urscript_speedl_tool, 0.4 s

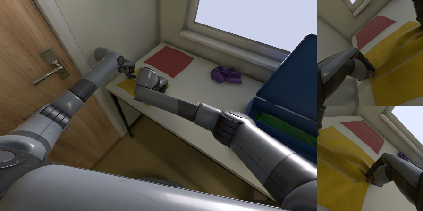R -5 578 486, -2 100 -1, 59 2 81, 0, tips 15 39 124, 24 51 125, 6 53 125, -13 48 121. L -170 579 607, 0 100 0, -60 0 -80, 0, tips 16 -38 124, 24 -52 125, 6 -53 125, -13 -48 121. Base. Head 10 56. Camera 1396, 0 83 56, 100 0 0

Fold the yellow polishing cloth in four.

speedl(in_tool([0.000, 0.000, -0.044, -0.01, -0.01, 0.00]), a=5) # right
rq_move(255) # right
set_thumb([0.000, 0.000, 0.000]) # right
set_index([0.000, 0.000, 0.000]) # right
set_middle([0.000, 0.000, 0.000]) # right
set_ring([0.000, 0.000, 0.000]) # right
speedl(in_tool([-0.001, 0.000, -0.044, 0.00, 0.00, 0.00]), a=5) # left
rq_move(255) # left
set_thumb([0.000, 0.000, 0.000]) # left
set_index([0.000, 0.000, 0.000]) # left
set_middle([0.000, 0.000, 0.000]) # left
set_ring([0.000, 0.000, 0.000]) # left
set_base([0.000, 0.000, 0.000])
set_head([0.00, 0.00])
